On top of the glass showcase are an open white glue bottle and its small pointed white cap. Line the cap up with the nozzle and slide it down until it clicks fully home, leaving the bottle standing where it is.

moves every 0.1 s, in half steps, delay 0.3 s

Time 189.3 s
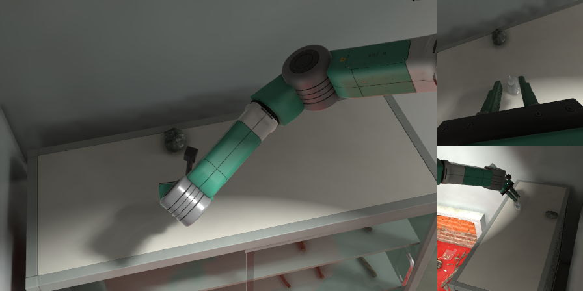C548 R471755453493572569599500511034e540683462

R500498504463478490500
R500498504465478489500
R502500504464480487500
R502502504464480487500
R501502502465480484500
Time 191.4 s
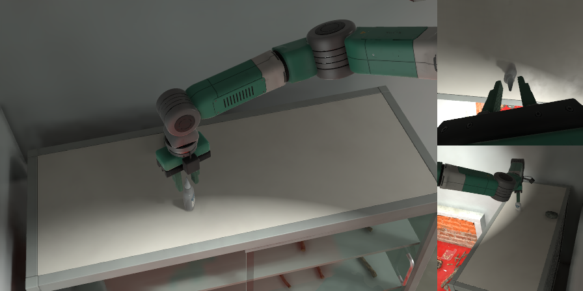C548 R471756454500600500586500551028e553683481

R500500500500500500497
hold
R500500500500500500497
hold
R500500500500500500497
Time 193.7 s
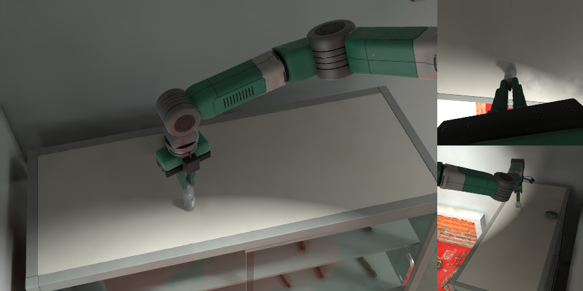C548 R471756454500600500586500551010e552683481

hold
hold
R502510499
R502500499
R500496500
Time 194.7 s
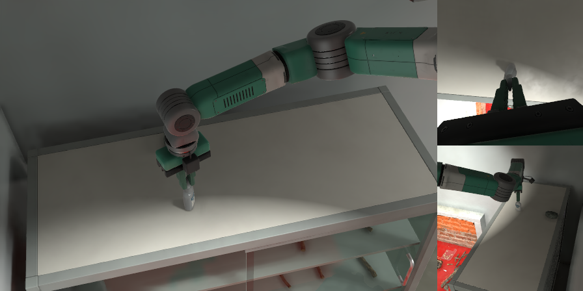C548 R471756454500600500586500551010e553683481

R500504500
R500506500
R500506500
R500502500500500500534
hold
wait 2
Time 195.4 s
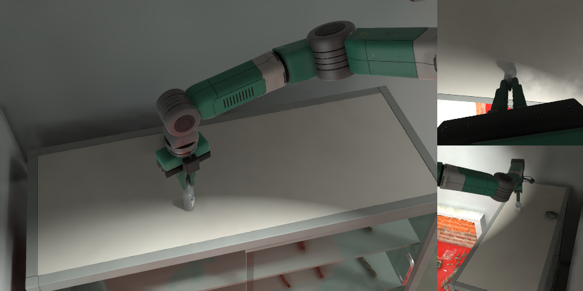C548 R471756454500600500586500551010e553683480

R500498500
R500484500
R500466500
R500444500
R500428500e499464518
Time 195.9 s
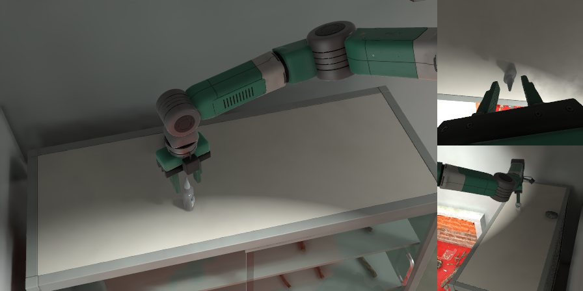C548 R471756454500600500586500551044e553683480

R499418503e497458519
R499420503e495460515
R500434500
R499452498
R499474498
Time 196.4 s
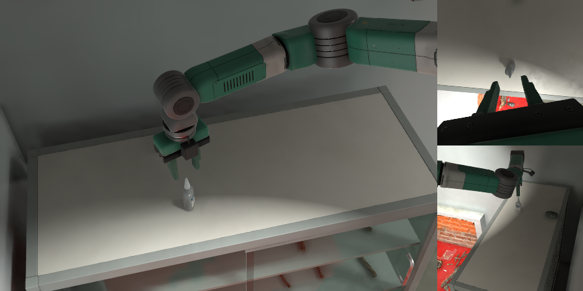C548 R471742454500600500586500551044e553677484

hold
hold
hold
hold
hold
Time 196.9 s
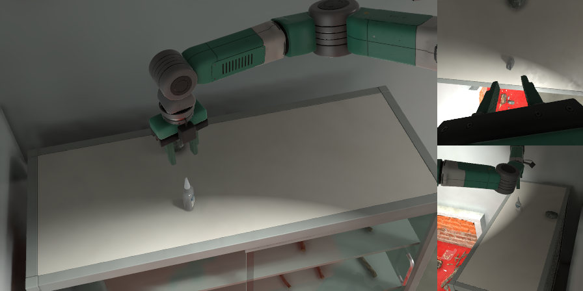C548 R471731454500600500586500551044e552672485

hold
hold
hold
hold
hold
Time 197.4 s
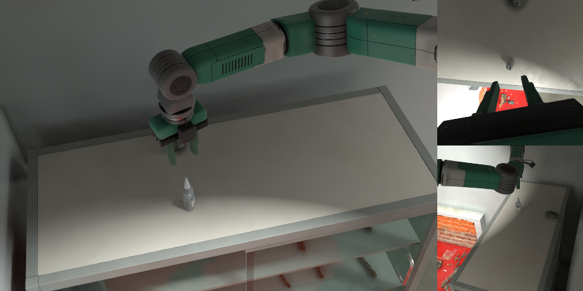C548 R471731454500600499586500551044e552672485

hold
hold
hold
hold
hold
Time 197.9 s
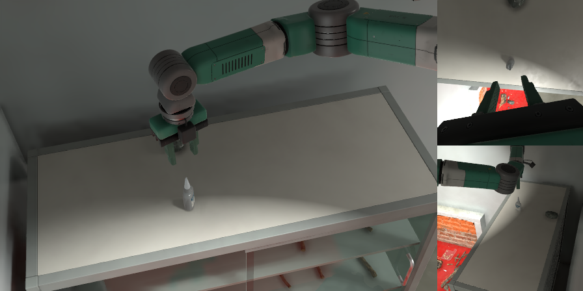C548 R471731454500600500586500551044e552672485

done
